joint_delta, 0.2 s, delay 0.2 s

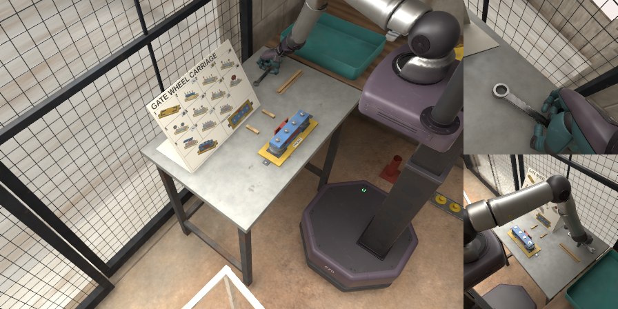R joints 12 87 -6 69 -52 -20 41, 650 -109 796, 0 0 -100, 100 9 0, 14, tips 17 27 106, 17 67 108, 7 43 74, -10 40 66, -21 39 59. Torso joints 886. Base. Camera -75 898 1883, 42 -42 -81, -76 -65 -6

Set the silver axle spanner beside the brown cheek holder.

R500502499499501500499494t500500500i501491500m500500500r500500500l500500500 B500500500
